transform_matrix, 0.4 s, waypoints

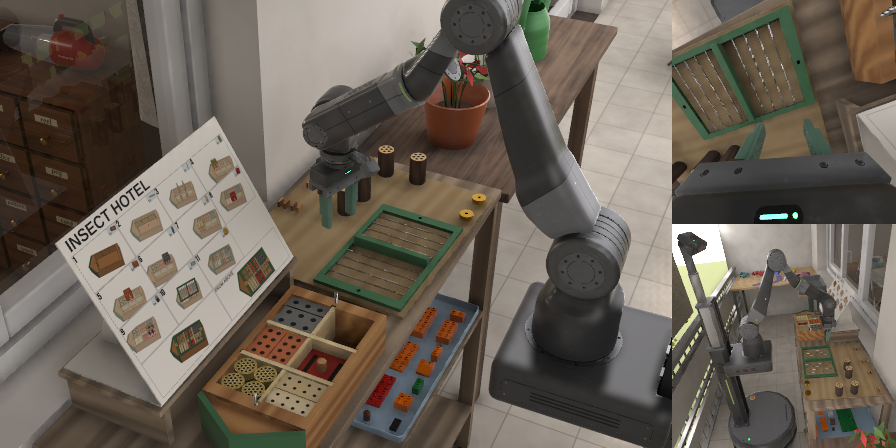R 537 -54 971, 0 0 -100, 32 95 0, 54. Base. Camera -94 1282 1995, 35 -74 -58, -90 -43 0
matrix: -0.946 0.323 -0.004 0.537 0.323 0.946 0.004 -0.054 0.005 0.002 -1.000 0.971; gripper: 0.054
base: 0.000 0.000 0.000

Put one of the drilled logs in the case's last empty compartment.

matrix: -0.890 0.457 0.003 0.596 0.457 0.890 0.001 -0.208 -0.003 0.002 -1.000 0.968
